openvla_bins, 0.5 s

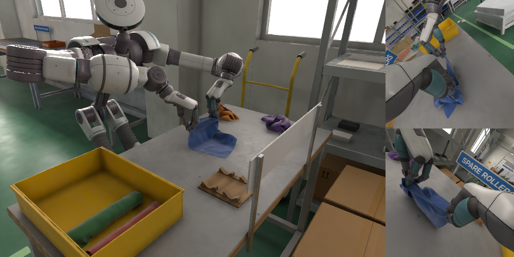R -11 -10 1202, 14 89 44, 94 3 -34, 0, tips 22 48 154, 32 62 155, 6 60 153. L 101 -71 1338, -1 91 42, 56 -35 75, 0, tips 22 -47 154, 33 -64 155, 5 -58 153. Base. Camera 1465, 1 -91 -42

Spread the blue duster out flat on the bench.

96 151 166 121 119 119 0 128 128 128 128 128 128 128 128 128 95 151 167 129 132 130 0 128 128 128 128 128 128 128 128 128 128 128 128
